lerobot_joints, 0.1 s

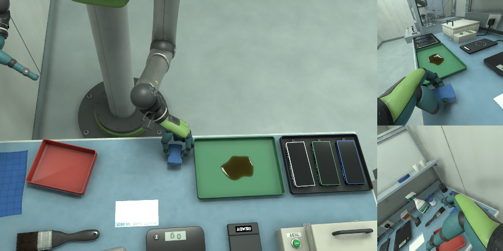R joints 38 26 -29 135 15 -91 111, 532 -89 1163, 54 71 -45, 77 -63 -7, 96, tips 15 -12 123, 21 106 124, 4 106 125, -13 107 122, -28 104 102. L joints 13 1 -4 109 -40 -98 95, 531 319 892, 47 5 -88, 10 -99 0, 29, tips 15 -23 125, 24 -67 125, 7 -67 125, -10 -41 63, -21 -39 57. Camera 908 292 1878, -44 5 -90, -10 99 10
{"right_j1.pos": 37.6, "right_j2.pos": 26.4, "right_j3.pos": -29.3, "right_j4.pos": 135.1, "right_j5.pos": 14.6, "right_j6.pos": -90.5, "right_j7.pos": 111.1, "right_grip.pos": 100, "right_thumb_x.pos": 14.9, "right_thumb_y.pos": -12.0, "right_thumb_z.pos": 123.1, "right_index_x.pos": 21.1, "right_index_y.pos": 105.6, "right_index_z.pos": 124.2, "right_middle_x.pos": 3.9, "right_middle_y.pos": 106.3, "right_middle_z.pos": 125.3, "right_ring_x.pos": -12.6, "right_ring_y.pos": 106.7, "right_ring_z.pos": 121.6, "right_little_x.pos": -28.1, "right_little_y.pos": 104.4, "right_little_z.pos": 102.2, "left_j1.pos": 12.8, "left_j2.pos": 0.6, "left_j3.pos": -4.0, "left_j4.pos": 108.6, "left_j5.pos": -40.2, "left_j6.pos": -98.5, "left_j7.pos": 95.1, "left_grip.pos": 30, "left_thumb_x.pos": 15.2, "left_thumb_y.pos": -23.3, "left_thumb_z.pos": 124.6, "left_index_x.pos": 23.7, "left_index_y.pos": -66.6, "left_index_z.pos": 125.4, "left_middle_x.pos": 6.6, "left_middle_y.pos": -67.5, "left_middle_z.pos": 125.3, "left_ring_x.pos": -9.8, "left_ring_y.pos": -40.8, "left_ring_z.pos": 62.9, "left_little_x.pos": -21.4, "left_little_y.pos": -39.4, "left_little_z.pos": 57.1}

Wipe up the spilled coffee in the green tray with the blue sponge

{"right_j1.pos": 37.6, "right_j2.pos": 26.3, "right_j3.pos": -29.3, "right_j4.pos": 135.1, "right_j5.pos": 14.6, "right_j6.pos": -90.5, "right_j7.pos": 111.1, "right_grip.pos": 100, "right_thumb_x.pos": 14.9, "right_thumb_y.pos": -12.0, "right_thumb_z.pos": 123.1, "right_index_x.pos": 21.1, "right_index_y.pos": 105.6, "right_index_z.pos": 124.3, "right_middle_x.pos": 3.9, "right_middle_y.pos": 106.3, "right_middle_z.pos": 125.3, "right_ring_x.pos": -12.6, "right_ring_y.pos": 106.7, "right_ring_z.pos": 121.6, "right_little_x.pos": -28.1, "right_little_y.pos": 104.3, "right_little_z.pos": 102.2, "left_j1.pos": 15.5, "left_j2.pos": 2.9, "left_j3.pos": -1.7, "left_j4.pos": 110.5, "left_j5.pos": -38.3, "left_j6.pos": -101.6, "left_j7.pos": 91.3, "left_grip.pos": 15, "left_thumb_x.pos": 15.5, "left_thumb_y.pos": -27.7, "left_thumb_z.pos": 124.1, "left_index_x.pos": 23.5, "left_index_y.pos": -64.8, "left_index_z.pos": 125.1, "left_middle_x.pos": 6.6, "left_middle_y.pos": -65.4, "left_middle_z.pos": 125.0, "left_ring_x.pos": -9.9, "left_ring_y.pos": -40.8, "left_ring_z.pos": 64.6, "left_little_x.pos": -21.2, "left_little_y.pos": -39.0, "left_little_z.pos": 57.5}
